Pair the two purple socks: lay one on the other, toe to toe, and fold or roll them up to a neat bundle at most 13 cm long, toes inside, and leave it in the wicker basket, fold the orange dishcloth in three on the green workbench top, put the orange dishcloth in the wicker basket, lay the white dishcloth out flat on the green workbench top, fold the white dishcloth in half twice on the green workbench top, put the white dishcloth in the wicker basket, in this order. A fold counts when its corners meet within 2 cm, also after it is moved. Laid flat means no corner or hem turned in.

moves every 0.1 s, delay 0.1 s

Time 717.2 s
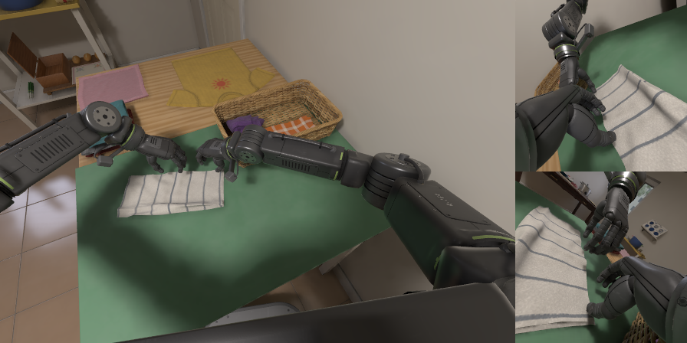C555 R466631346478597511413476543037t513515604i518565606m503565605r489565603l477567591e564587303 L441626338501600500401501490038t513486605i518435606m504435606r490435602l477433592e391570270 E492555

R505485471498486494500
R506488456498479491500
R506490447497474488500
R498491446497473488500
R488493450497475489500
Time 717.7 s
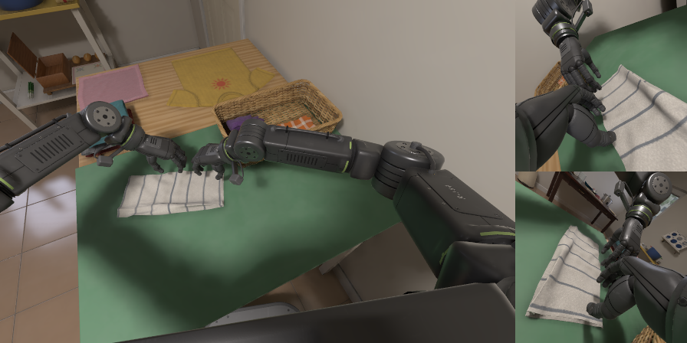C555 R468626332487599504403486522038t513514604i518565606m503565605r489565603l477567591e568582305 L441626338501600500401501490038t513486605i518435606m504435606r490435602l477433592e391570270 E492555

R473496460498480491500
R460498471498486494500
R453501481499491496500
R453502487500494497500e448496502
R459502491500495498500
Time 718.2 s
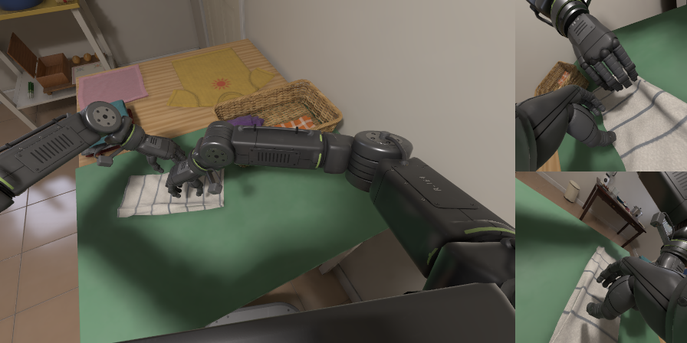C555 R454625318497600500400497498038t513514604i518565606m503565605r489565603l477567591e554579308 L441626338501600500401501490038t513486605i518435606m504435606r490435602l477433592e391570270 E492555

R465501493500496498500 L501499499
R476500495
R487500497501499500500
hold
hold
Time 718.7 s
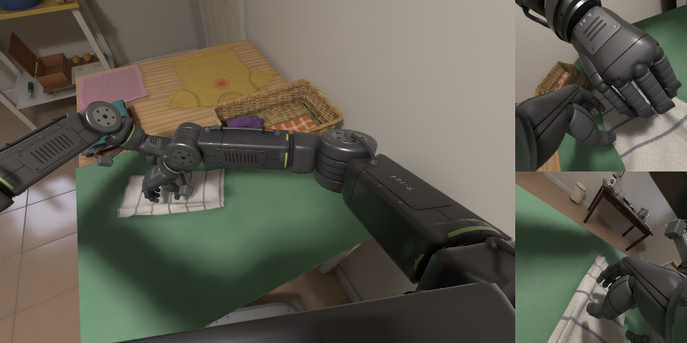C555 R443626316500600500400500494038t513514604i518565606m503565605r489565603l477567591e539577308 L441626338501600500401501490038t513486605i518435606m504435606r490435602l477433592e392570270 E492555

hold
hold
R501508499 L501509499500501500500
R501517499500501500500 L501518499
R501522499500502500500 L501523499500502501500
R501521500 L501522499
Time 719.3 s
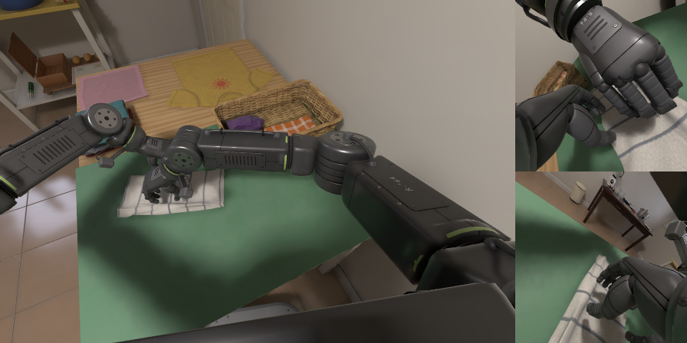C555 R442628316500600500400500494038t513514604i518565606m503565605r489565603l477567591e539578307 L441628338501600500400501491038t513486605i518435606m504435606r490435602l477433592e392571270 E492555

R501517499 L501518499501502501500
R502514499500501500500 L501514498
R501508499
L501503499
hold
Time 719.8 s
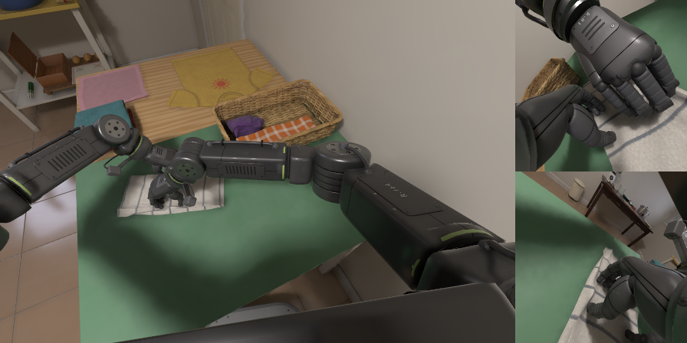C555 R442635316500600500400500496037t513514604i518565606m503565605r489565603l477567591e538582305 L441635338500600501400500493038t513486605i518436606m503436605r490435602l477433592e394574271 E492555

hold
Rt500502501i500496500m501497500r500497500l500496500 L501502499t500497500i500504500m500503500r500503500l500502500
R501502499t500505501i500494500m500495500r500494500l500494500 Lt500494500i500506500m500505500r500505500l500505500
Rt500505500i500494500m500495500l500494500 Lr500506500
Rt500506500i500493500m500495500r500494500l500494500 Lt500494500i500506500m500505500r500506500l500505500
R501503500t500506500i500493500m500495500r500494500l500495500 Lt500494500i500507500m500505500r500506500l500505500
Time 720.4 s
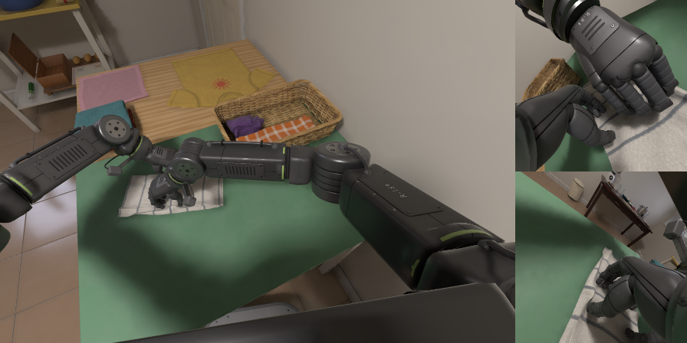C555 R442635317499600500400499496032t512516605i518560606m503561605r489560603l477561591e538582306 L441635338500600501400500493031t512483605i518440606m503440605r490440603l477437592e394574271 E492555

Rt500506500i500493500m500495500r500494500l500495500 Lm500505500r500506500l500505500
Rt500506500i500492500m500495500r500494500l500495500 Lt500494499i500507499m500505500r500506500l500505500
Rt500507499i500492499m500495500r500494500l500495500 Lt500494499i500507499m500505500r500506500l500505500
Rt500507499i500491499m500495500r500494500l500496500 Li500507499m500505500r500506500l500505500
R502502499t500506500i500492499m500495500r500494499l500495500 Lt500496500i500505500m500504500r500506500l500505500
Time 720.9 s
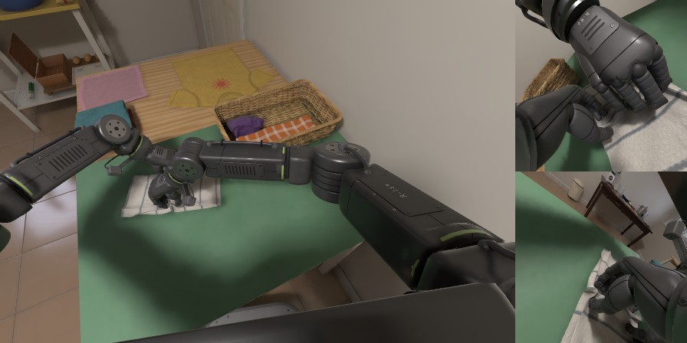C555 R442635317499600500400499496018t512522605i518552606m503553605r489551603l477554591e538582306 L441635338500600501400500493017t512477604i518448605m503447605r490449603l477445592e394574272 E492555

R502502499t500505500i500493500m500495500r500494499l500496500 L500503499t500496500i500505500m500504500r500506499l500506500
Rt501505500i500493499m500495500r500494500l500495500 L500502499t500496500i500505500m500504500r500506499l500506500
Rt501507500i499492498m500495500r500495500l500495500 Lt500495500i500506500m500505500r500506500l500506500
R501503499t501507500m500494500r500495500l500495500 Lt500494500i500506499m500505500r500505500l500506500
Rt501502499i499494498m500494500r501495500l500495500 Lt500494500i500507499m500505500r500504500l500506500
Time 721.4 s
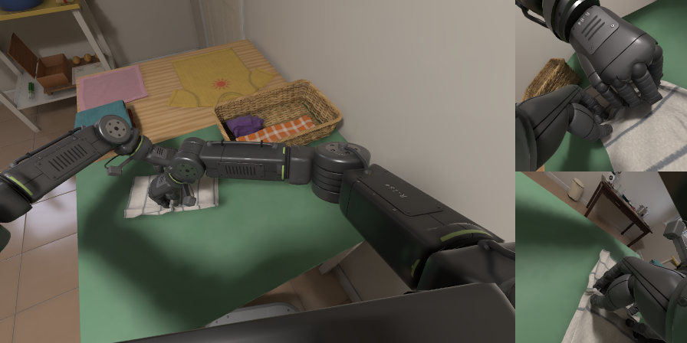C555 R442635317499600500400499496005t512527605i518544606m503546606r489543603l476547592e538582306 L441635338500600501400500493008t513474605i518454606m503453605r489458602l476453592e394574272 E492555

Rm500494499l501495500 Lt500493499i500507498m500505500l501505500
R501503500t501510498i500497499m500498499 Lt500498499m500505500
Rt502519495i499494498m501498498 Lt500496499i500503499
Rt503526492i499491496m501496497r500499499l500499500 Lt500488497i499505498m500502499
Rt503526490i499489495 Lt501479494i499508497m500503498
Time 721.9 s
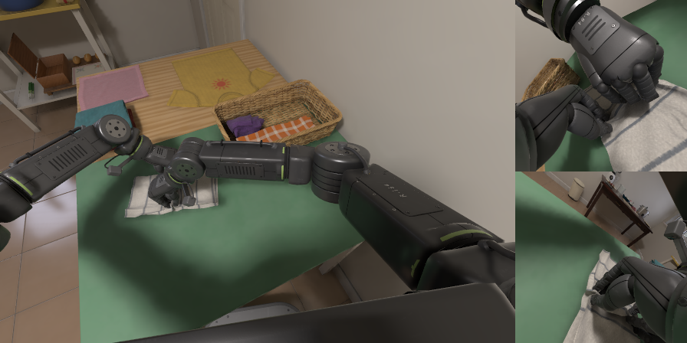C555 R442635317500600500400500496001t512528605i518542606m503542606r490539603l477540592e538582306 L441635338500600501400500493002t513473605i518458605m503459606r489462602l477460592e394574272 E492555

Ri499488495m500494497 Lt502474490i498511495m500504497
R501502499i498489495 Lt502474490m501505497
Rm500493497
Rm501493497
Ri497489495 Lm500506497
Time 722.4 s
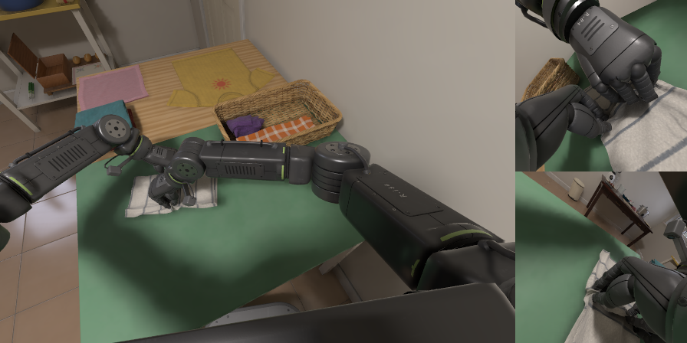C555 R442635317500600500400500496000t511531605i519541605m503543605r489539602l477540592e538582306 L441635338500600501400500493000t513470605i517457606m504459605r489462602l477460592e394574272 E492555

Li500514494
hold
R499499499t504521492i497490496 L499498499t502478492i501513495m501505498
R495492498t503519493i497491496m501494497 L494492499t502480493i503512496m501504498
R490485498t503518494i498492497 L490484499t501482494i501511496
R487478498t504517494m500495498 L487477498
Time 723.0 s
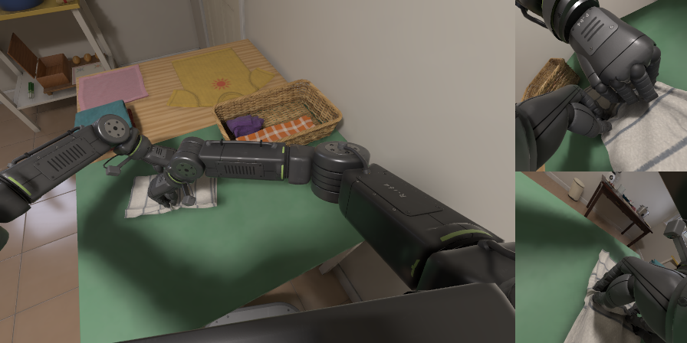C555 R442635317500600500400500496000t510532605i517541605m503543606r490539602l477540592e537582305 L440635338500600500400500493000t514470605i520458606m504458606r489462602l477460592e394574271 E492555

R489480498 L488478498t501482494
R493487498t503516495i499493497 Lm500505498
Lt501483495
Li499509497
R501499499m501495498 L501499499
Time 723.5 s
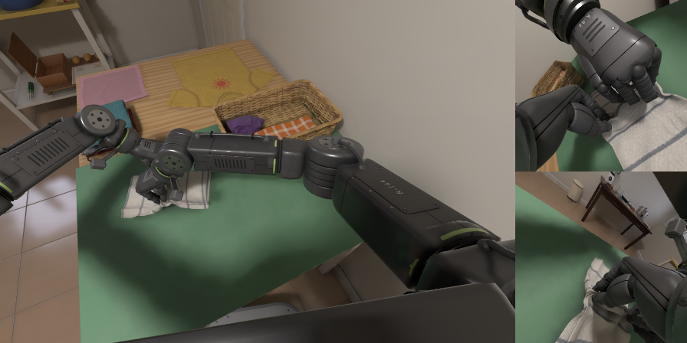C555 R438629316500600500400500496000t511531605i518541605m503543606r490539602l477540592e534579306 L436628338500600501400500493000t513470606i518458606m503458606r489462602l477460592e391571269 E492555

hold
hold
hold
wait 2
R493488499500500505500 L493488499499500504500
R484475498500500510500e496491503 L484476498499500508500
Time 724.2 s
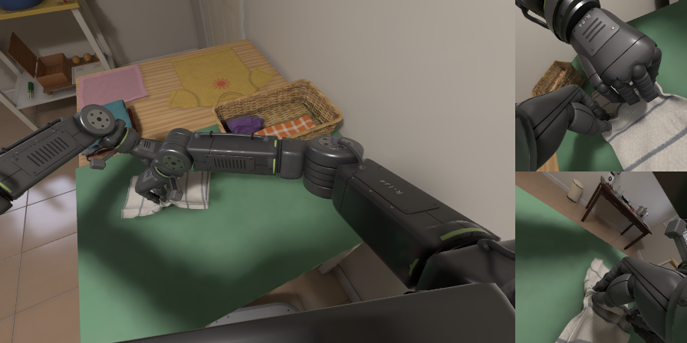C555 R437628316500600500400500496000t511531605i518541605m503542606r490539602l477540592e534579306 L436628337500600500400500493000t513470606i519458606m503458606r489462602l477460592e391571269 E492555

R476463496500500514500e495485505 L476464497499500512500e490474500
R474459495500500516500e495480507 L474459496499500514500e489466500
R476458496500500518500e498483507 L475458497499500515500e492461503
R479460497499500520500e501490504 L479460498499500516500e494459506
R484463498499500520500 L483463498498500516500e498461505
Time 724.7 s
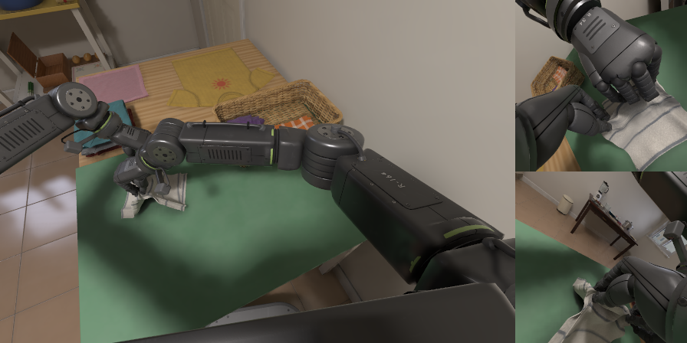C555 R428615315481598500402481496000t511531605i518541605m503543606r490538602l477540592e533573308 L427615337484599499401484493000t513470606i519458606m503458606r489462602l477460592e387560268 E492555

R488466498499500519500 L487466498498500516500e501465506
R491471498499500517500 L490470498499500515500e502469507
R493476498499500515500 L493475498499500513500e504473505
R496485499500500510500 L496484498e504483506
R499492499 L498491499e503492504
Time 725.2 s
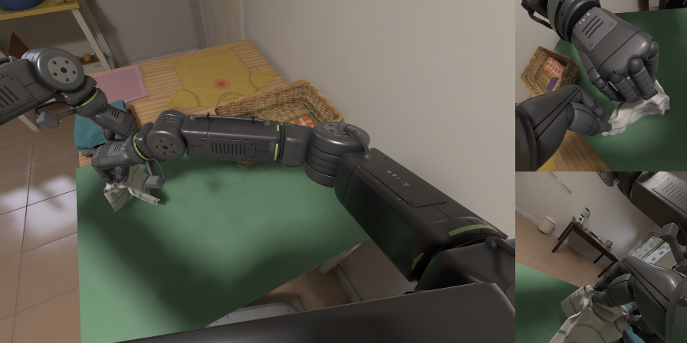C555 R421601315457590498410457497000t511531605i518541605m503543606r490538602l477540592e535574308 L420602336463593498407463493000t513470606i519458605m503458606r489462602l477460592e387546270 E492555

Le502498503
R501499498
hold
hold
hold
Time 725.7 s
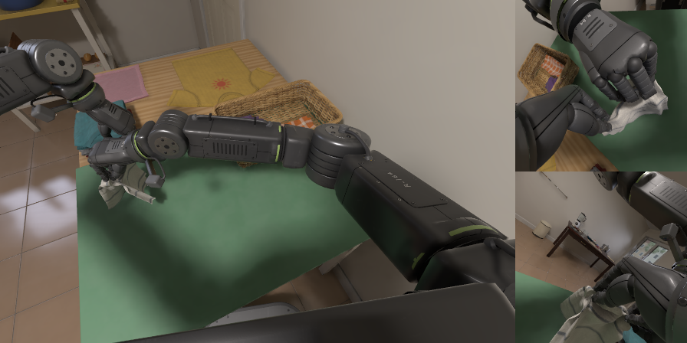C555 R420600314453588499412453496000t511531605i518541605m503543606r490538602l477540592e535574308 L419600336460592497408460494000t513471606i519458605m503458606r489462602l477460592e387543270 E492555

hold
hold
hold
hold
hold
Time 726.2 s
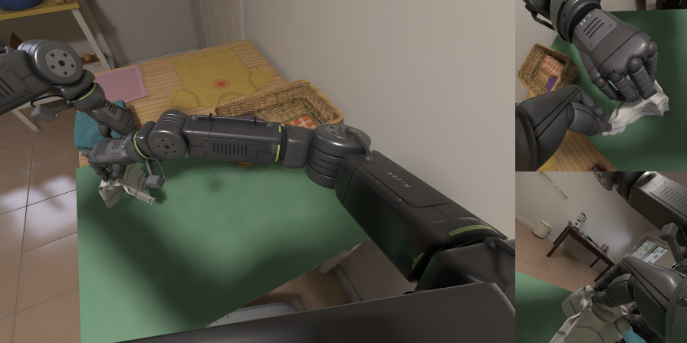C555 R420600314453588498412453496000t511531605i518541605m503543606r490538602l477540592e535574308 L419600336460592497408460494000t513471606i519458605m503458606r489462602l477460592e387543270 E492555

hold
hold
hold
hold
hold
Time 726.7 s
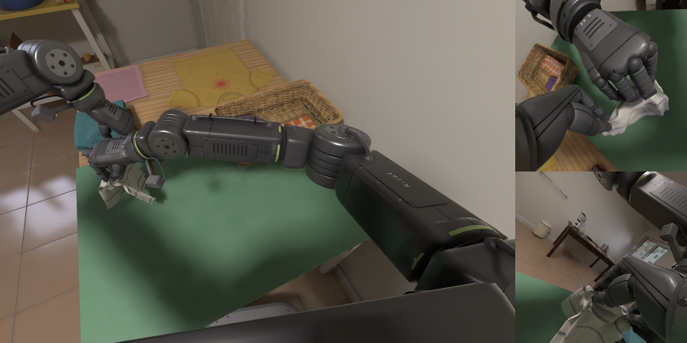C555 R420600314453588498412453496000t511531605i518541605m503543606r490538602l477540592e535574308 L419600336460592497408460494000t513471606i519458605m503458606r489462602l477460592e387544270 E492555

hold
hold
hold
hold
hold
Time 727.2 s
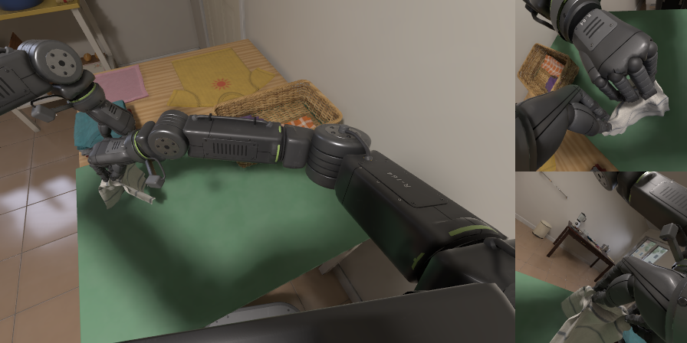C555 R420600314453588498412453496000t511531605i518541605m503543606r490538602l477540592e535574308 L419600336460592497408460494000t513471606i519458605m503458606r489462602l477460592e387544270 E492555

B493502508
B481505525
B466508543
B457510555
L499497494501500500500 B455511556
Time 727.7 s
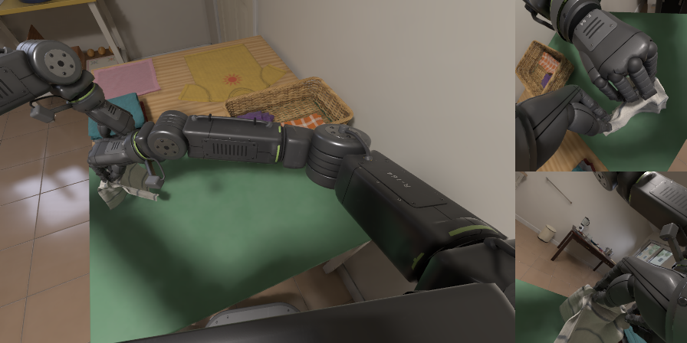C556 R420600313453588498412453497000t511531605i518541605m503543606r490538602l477540592e534574305 L418600335460592496409460494000t513471606i519458605m503458606r489462602l477460592e386543267 E492555

B463510547
B476506530
hold
hold
hold
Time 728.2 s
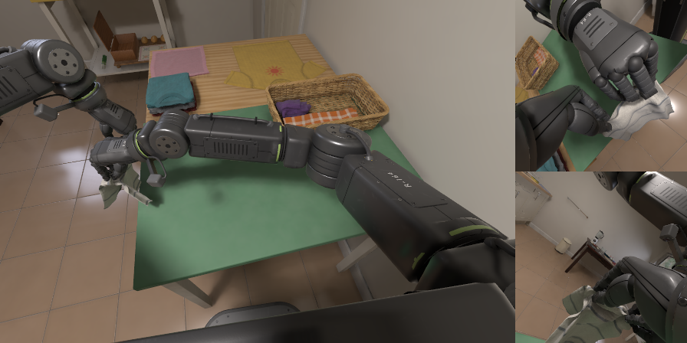C555 R421599316453588499412453496000t511531605i518541605m503543606r490538602l477540592e536575311 L419599338460592497408460493000t512471606i519458605m503458606r489462602l477460592e388544274 E492555

hold
hold
hold
hold
L503500501
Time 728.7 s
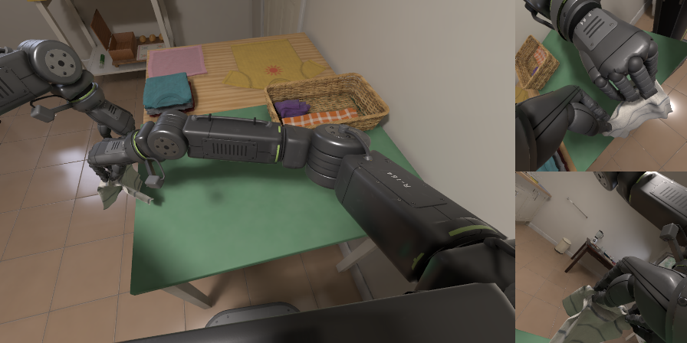C555 R420599314453588499412453496000t511531605i518541605m503543606r490538602l477540592e535574309 L419599336460592497409460493000t512471606i519458605m503458606r489462602l477460592e387543271 E492555

hold
hold
hold
hold
hold
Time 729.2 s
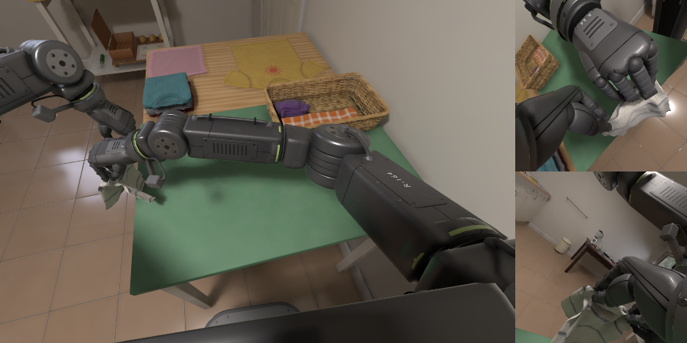C555 R420600314453588498412453496000t511531605i518541605m503543606r490538602l477540592e535574308 L419600336460592497409460494000t512471606i519458605m503458606r489462602l477460592e387544270 E492555

hold
hold
hold
hold
hold
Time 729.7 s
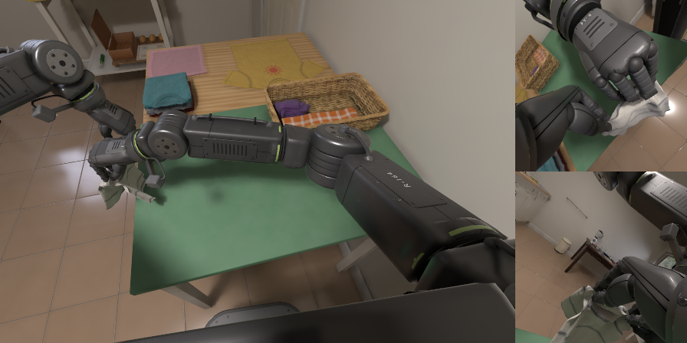C555 R420600314453588498412453496000t511531605i518541605m503543606r490538602l477540592e535574308 L419600336460592497409460494000t512471606i519458605m503458606r489462602l477460592e387543270 E492555

hold
hold
hold
hold
hold
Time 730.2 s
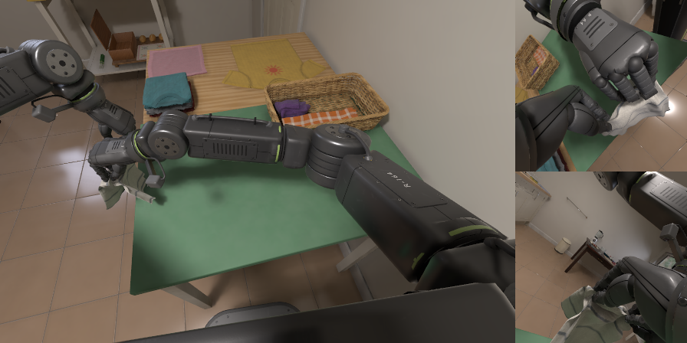C555 R420600314453588498412453496000t511531605i518541605m503543606r490538602l477540592e535574308 L419600336460592497409460494000t512471606i519458605m503458606r489462602l477460592e387544271 E492555

hold
hold
hold
Re500484506
R501499498e499463512
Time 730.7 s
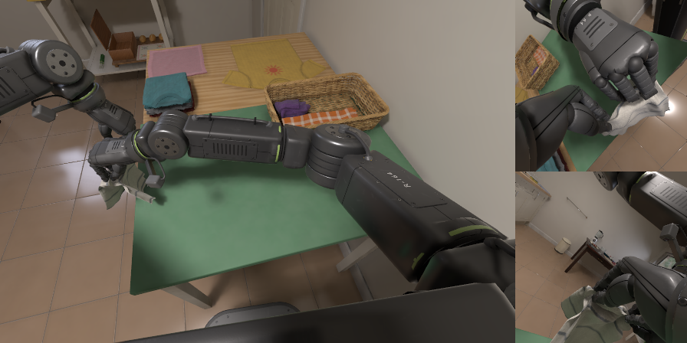C555 R420600314453588498412453496000t511531605i518541605m503543606r490538602l477540592e535574308 L419600336460592497409460494000t512471606i519458605m503458606r489462602l477460592e387544271 E492555

Re497446515
Re491439512
Re490443506
Re488453502
Re490467500
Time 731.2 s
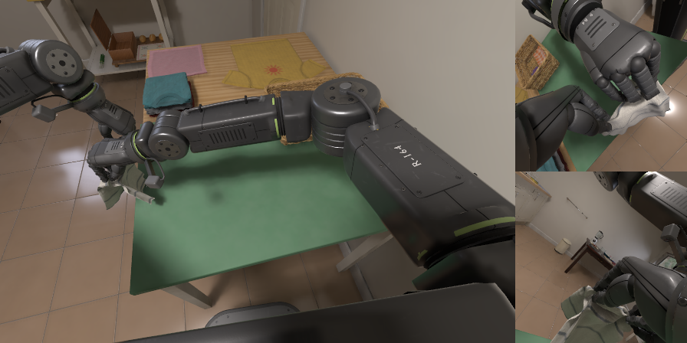C555 R420600314453588498412453496000t511531605i518541605m503543606r490538602l477540592e533555313 L419600336460592497409460494000t512471606i519458605m503458606r489462602l477460592e387544270 E492555

Re493482499
R502498499
hold
R497500495500499500500 L496500495500499500500
R486501488500497500500e487510496 L484501488500497501500e491495487
